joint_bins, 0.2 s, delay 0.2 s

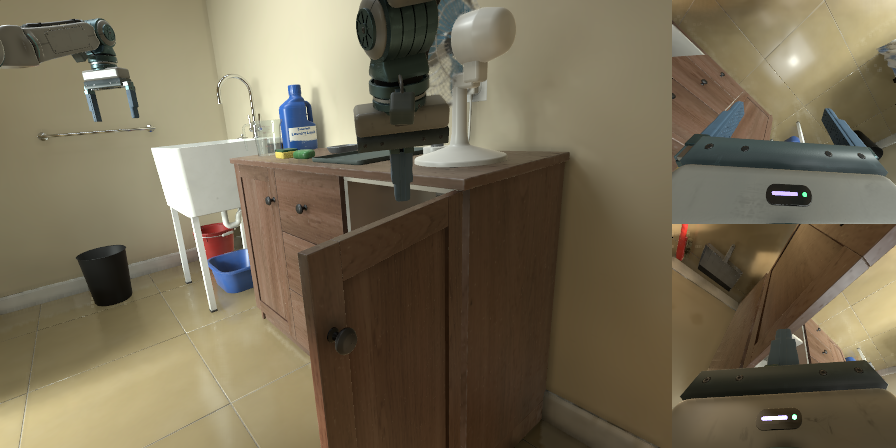R joints -51 66 106 39 -30 24, 271 -543 820, 33 0 -95, -11 99 -3, 0. L joints 45 0 62 0 -107 0, 725 239 987, 0 0 -100, 0 100 0, 110. Torso joints 891. Camera -241 -540 922, 95 17 -27, 16 -98 -9

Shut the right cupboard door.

145 101 116 135 112 86 0 129 128 126 128 129 128 255 128
